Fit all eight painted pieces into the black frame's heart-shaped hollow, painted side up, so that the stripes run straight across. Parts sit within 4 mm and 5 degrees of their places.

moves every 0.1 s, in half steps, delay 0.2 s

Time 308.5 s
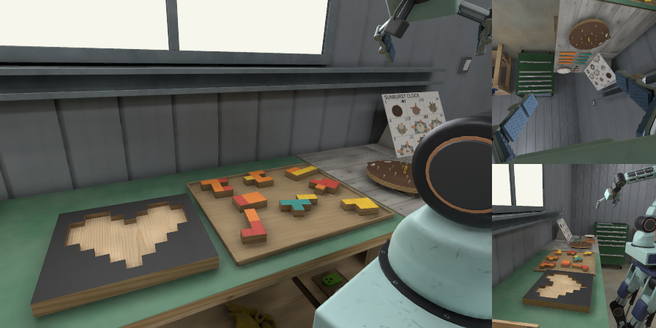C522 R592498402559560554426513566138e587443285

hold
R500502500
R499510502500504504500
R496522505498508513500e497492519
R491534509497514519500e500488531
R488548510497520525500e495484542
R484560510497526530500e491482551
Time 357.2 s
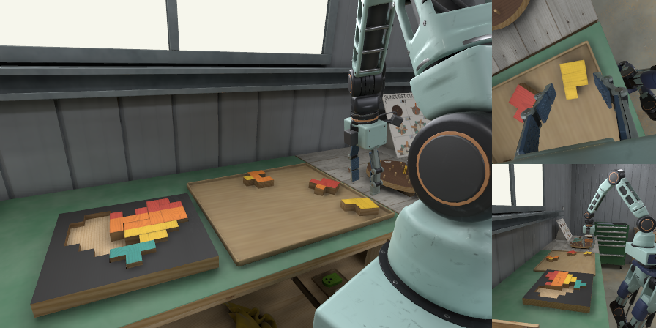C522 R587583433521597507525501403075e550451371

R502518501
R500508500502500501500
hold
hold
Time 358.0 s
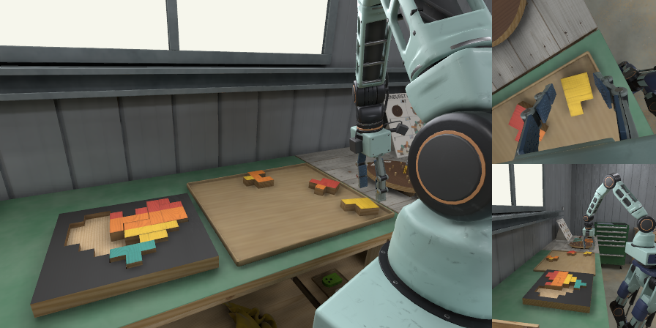C522 R592589434523597505519500402075e550456377

R498530499
R500522500
R500514500500500500474
hold
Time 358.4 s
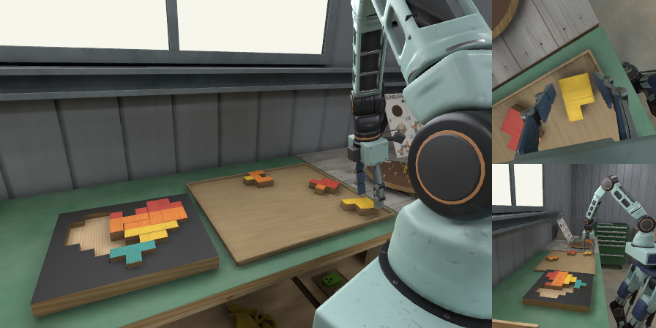C522 R592595434524597505520500402075e550460381

R500502500
hold
hold
hold
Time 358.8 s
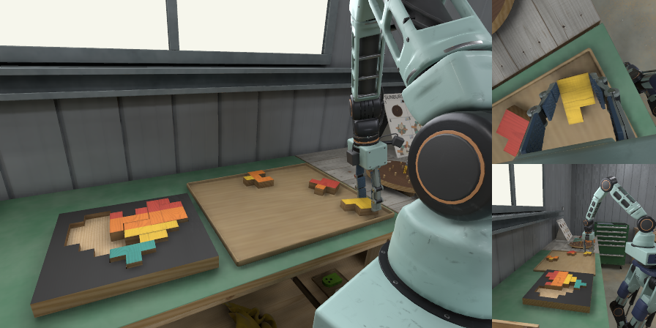C522 R592597434524597505520500402058e550461382

R500498500499500502490
R500486500
R502472501500500500500
R501454498
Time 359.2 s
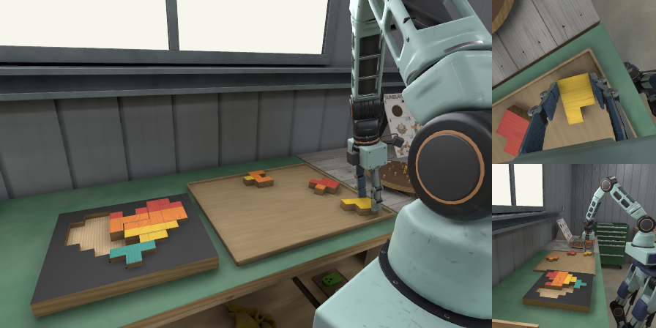C522 R592597434524597505520500402058e550461382

R495442497500498500500
R475440492500486500500
R452446483498472499500
R421456475498456499500
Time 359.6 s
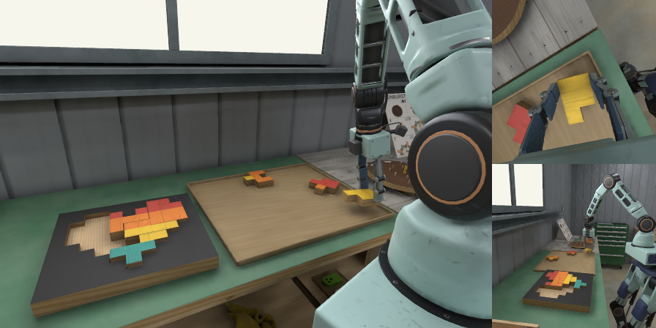C522 R592588434524597505520500402058e550455376

R394466466500440500500
R382478460500432500500
R380488459498430499500
R381496462497432501500
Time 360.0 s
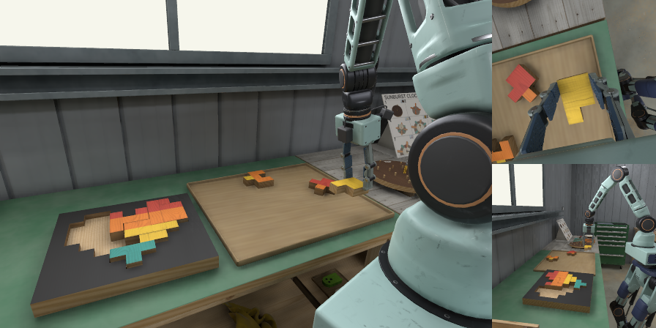C522 R576578429521597513550500414058e547446362

R379498461497432501500
R380500459499430502500
R378500458499430502500
R379500461499432502500
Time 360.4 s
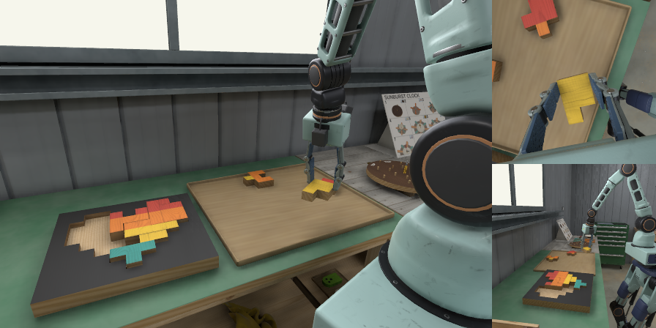C522 R550576420513597521587499451058e545440349

R379500461499430502500
R380502459497430501500
R378502458497430501500
R379502461499432502500
